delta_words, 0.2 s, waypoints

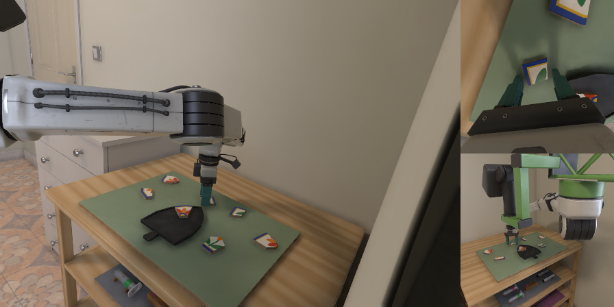R -25 439 779, 0 100 0, 14 0 -99, 59. Base. Camera 1270, 5 33 94, 99 -14 0

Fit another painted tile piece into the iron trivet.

R down 1 tipaway 0 close 21 B500500500
